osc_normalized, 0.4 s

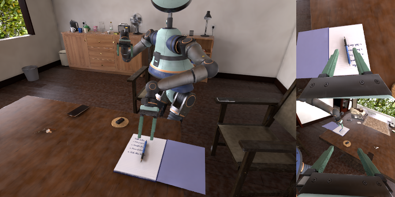R 365 -38 313, 33 83 -45, 94 -32 11, 80. L 506 532 82, 40 45 -80, 72 -69 -3, 46. Camera 789 1082 608, -42 -78 -47, -88 47 0

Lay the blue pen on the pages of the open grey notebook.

[0.000, 0.000, 0.000, 0.000, 0.000, 0.000, -1.00, -0.270, -0.173, 0.396, -0.006, -0.005, 0.009, -1.00]
